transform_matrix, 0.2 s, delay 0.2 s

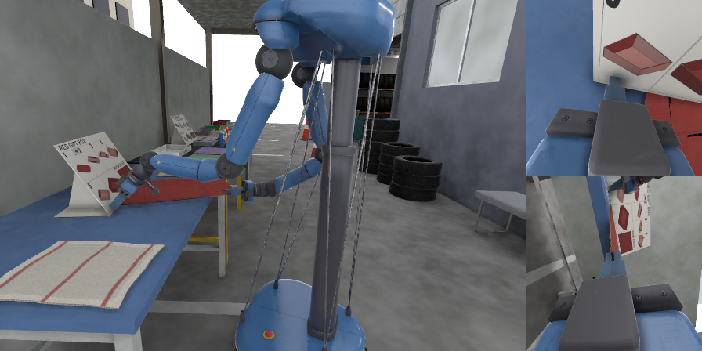R 384 -69 802, 78 63 1, -1 -1 100, 3. L 664 326 829, 55 33 -77, 51 -86 0, 0. Base. Camera -207 1075 1232, 33 -91 -26, -94 -35 3
right matrix: -0.629 -0.007 0.777 0.384 0.777 -0.006 0.629 -0.069 0.000 1.000 0.009 0.802; gripper: 0.003
left matrix: 0.659 0.509 0.553 0.664 0.391 -0.860 0.326 0.326 0.642 0.002 -0.766 0.829; gripper: 0.000
base: 0.000 0.000 0.000

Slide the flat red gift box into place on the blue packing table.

right matrix: -0.628 -0.010 0.778 0.383 0.778 -0.001 0.628 -0.071 -0.006 1.000 0.008 0.801; gripper: 0.000
left matrix: 0.658 0.513 0.551 0.670 0.393 -0.858 0.330 0.332 0.642 -0.001 -0.767 0.827
